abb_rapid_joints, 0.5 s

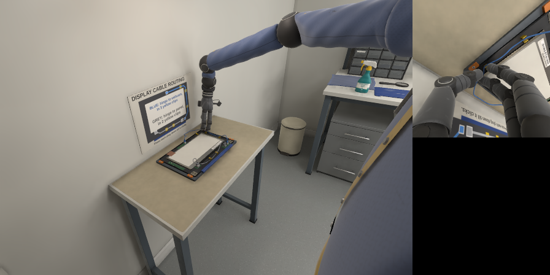R joints 85 35 -113 52 -62 24 -32, 957 -426 867, -1 22 -98, -81 57 13, 0, tips 0 -8 174, 15 21 178, -15 7 176. Torso joints 828. Base. Camera 164 330 1468, 61 -59 -52, -72 -70 -5
MoveAbsJ [85.3,35.0,-113.3,51.9,-62.2,23.9,-32.4], vmax, fine, tool0;
g_MoveTo 0.0;
Set_thumb [0.0,-8.0,174.4];
Set_index [15.2,21.0,178.2];
Set_middle [-15.2,7.5,175.9];
Set_torso [828.4];
Set_base [0.0,0.0,0.0];

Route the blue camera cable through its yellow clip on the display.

MoveAbsJ [85.2,35.3,-112.8,52.6,-62.6,22.8,-30.5], vmax, fine, tool0;
g_MoveTo 2.1;
Set_thumb [0.0,-7.0,174.5];
Set_index [15.2,33.0,178.2];
Set_middle [-15.2,6.4,175.4];
